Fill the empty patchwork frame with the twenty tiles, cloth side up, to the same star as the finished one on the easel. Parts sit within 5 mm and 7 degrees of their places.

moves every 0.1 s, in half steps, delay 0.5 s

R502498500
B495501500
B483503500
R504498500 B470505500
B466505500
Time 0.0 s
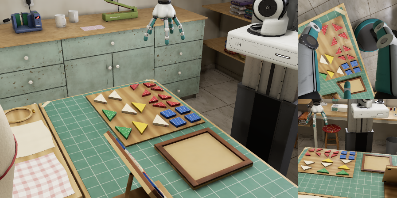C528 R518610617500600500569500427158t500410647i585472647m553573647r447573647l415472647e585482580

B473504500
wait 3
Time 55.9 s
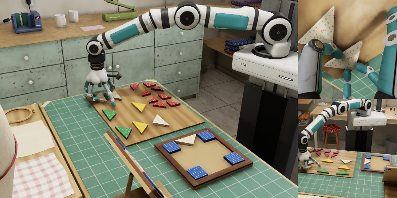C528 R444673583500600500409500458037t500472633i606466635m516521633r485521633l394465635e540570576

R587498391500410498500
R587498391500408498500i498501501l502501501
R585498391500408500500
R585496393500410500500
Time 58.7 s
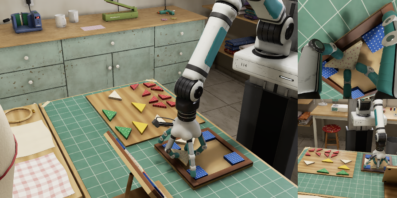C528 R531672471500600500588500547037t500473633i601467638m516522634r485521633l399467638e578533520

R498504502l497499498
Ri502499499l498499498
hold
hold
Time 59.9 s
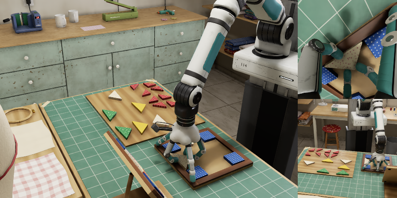C528 R530675471500600500588500547038t500473632i609465633m515522633r485521633l392465633e577535519

R445464596500552500500i503499497
R437484612500572498500i502499498l498499498
R433496617500584498500
R433498617502588500500
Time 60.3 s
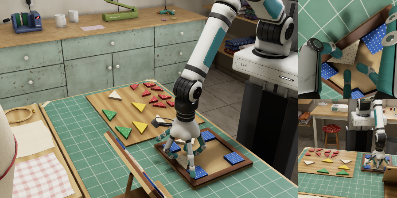C528 R529669474500600500590500544045t500469633i609465633m518525633r482524632l391465633e578531523

R435498617502590500500
R435498617502590500500
R433500619502590502500
R433500617502590502500
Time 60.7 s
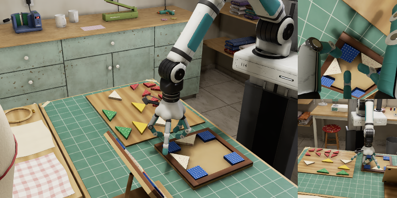C528 R516664496501600499600499497047t500469632i612464630m519525632r482525633l388464630e573527535

R435498617500590500500
R433498615500590500500
R435498617502588500500
R435498617502588502500
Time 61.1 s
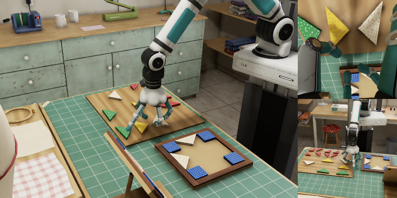C528 R501664521500600500576499435047t500469632i612463630m519525632r482525633l388463629e566527547

R435498615502590502500
R435498615502590500500
R435498615500590500500
R437500614500590502500
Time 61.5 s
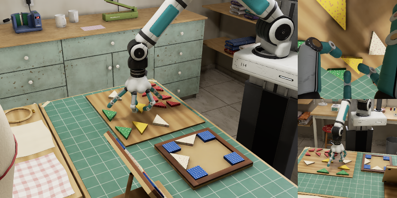C528 R486664545501600499520499402047t500469632i612463630m519525632r482525633l388463629e559531559

R441508608502588502500
R447516596502580500500
R463520566500560500500
R478518538500540502500
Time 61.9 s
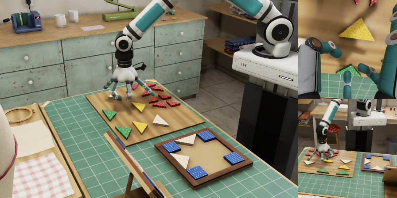C528 R472664570501600499455500411047t500469632i612463630m519525632r482525633l388463629e553539571

R492508516502520502500
hold
hold
R504498500
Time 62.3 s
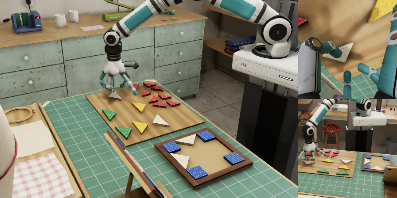C528 R460667590501600499414500450047t500469632i612463630m519525632r482525633l388463629e547551580

hold
hold
hold
R504496498
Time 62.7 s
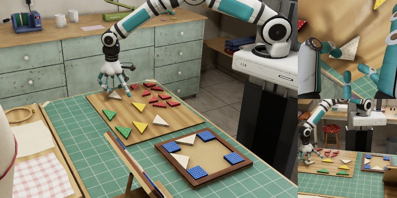C528 R459669592500600500409500458047t500469632i612463630m519525632r482525633l388463629e546553581

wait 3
R502516498
R504534498
R504538498
R502528500
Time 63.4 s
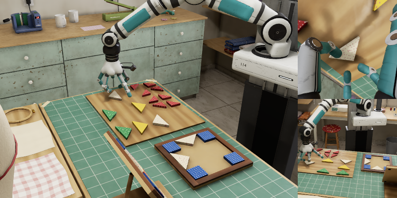C528 R459669592500600500409500458047t500469632i612463630m519525632r482525633l388463629e546553581

R502516500
R504510500
hold
hold
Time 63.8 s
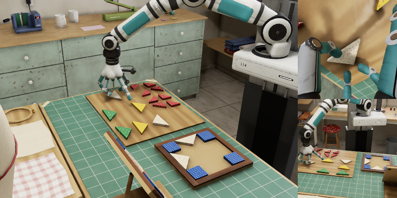C528 R459675592500600500409500458047t500469632i612463630m519525632r482525633l388463629e545557581

hold
Rt500502500m498498500r502497500
Rt500504500m497496500r503496500
Rr503496500
